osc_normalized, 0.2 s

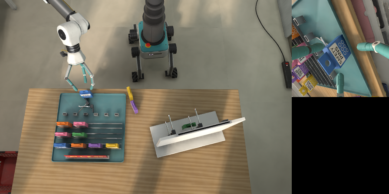R 577 -441 79, 56 0 -83, -41 87 -28, 72, tips 0 -43 199, 37 21 199, -37 21 200. Base. Camera 997 -165 1139, -30 3 -95, 10 99 0

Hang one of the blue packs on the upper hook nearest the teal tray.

[0.052, 0.003, -0.071, 0.000, 0.000, 0.000, 0.17, 0.000, 0.000, 0.000, 0.000, 0.000, 0.000, 0.000, 0.000, 0.000, 0.000, 0.000, 0.000]
